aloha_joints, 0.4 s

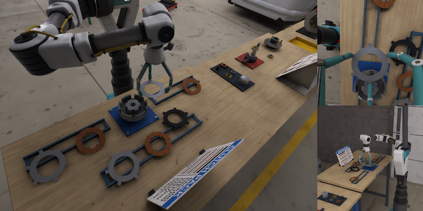R joints 94 37 -79 106 -87 101 -87, 466 -70 113, 0 1 -100, 92 -40 0, 114, tips 0 -63 199, 55 31 200, -56 32 199. Torso joints 304. Base. Camera 894 -400 621, -49 43 -76, 59 80 8
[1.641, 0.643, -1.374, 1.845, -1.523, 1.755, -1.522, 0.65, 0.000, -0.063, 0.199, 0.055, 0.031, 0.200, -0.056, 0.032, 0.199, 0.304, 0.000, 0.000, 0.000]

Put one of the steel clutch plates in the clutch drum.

[1.611, 0.875, -1.354, 1.866, -1.539, 1.762, -1.656, 0.57, 0.000, -0.043, 0.199, 0.027, 0.015, 0.198, -0.026, 0.015, 0.197, 0.304, 0.000, 0.000, 0.000]
